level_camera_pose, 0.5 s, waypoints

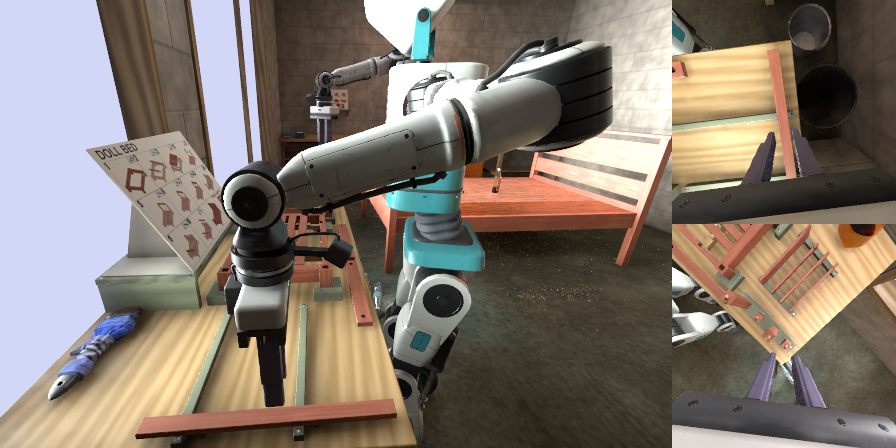R -46 172 1315, 0 100 0, -66 0 75, 30. L -78 345 309, 0 100 0, 9 0 -100, 31. Base. Camera 425, 0 36 93, 100 -1 0
R489543579500600500434500575030 L481586327500600500509500400031 B500500500

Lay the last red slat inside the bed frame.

R488543579 L481598327500600500509500400031
